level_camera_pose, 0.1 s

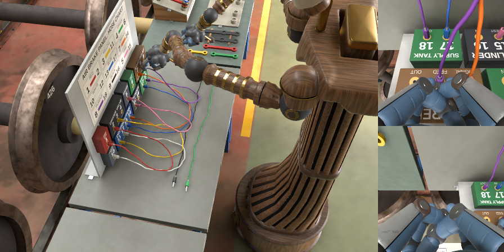R -92 1506 1884, -56 82 13, -72 -40 -57, 0, tips 0 28 136, -29 2 100, 0 27 179, -27 0 179. L -291 1501 1689, -56 82 12, 41 40 -82, 0, tips 0 -28 136, -29 -1 100, 0 -28 179, -27 0 179. Base. Camera 1705, -3 77 64, 100 4 0
R477877721444582513428460443000t500500500i500500500m500500500r500500500 L427875672444582512541540418000t500500500i500500500m500500500r500500500 B500500500

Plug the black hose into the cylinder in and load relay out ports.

R477877721444582513427460444000t500506485i504498514r501500500 L429874672444582512542540418000t500494486i504501513
